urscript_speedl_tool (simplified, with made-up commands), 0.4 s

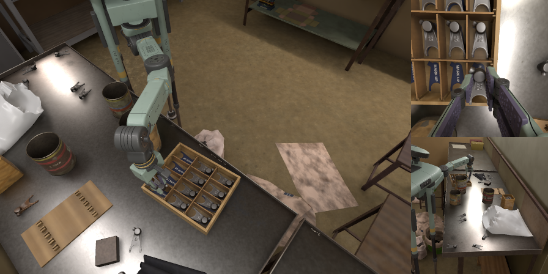R -161 750 327, 13 99 -8, -53 0 -85, 21. Base. Camera 840, -1 82 57, 100 1 0

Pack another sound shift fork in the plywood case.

speedl(in_tool([0.000, 0.000, 0.017, 0.00, 0.00, 0.00]), a=5)
rq_move(221)
set_base([0.000, 0.000, 0.000])
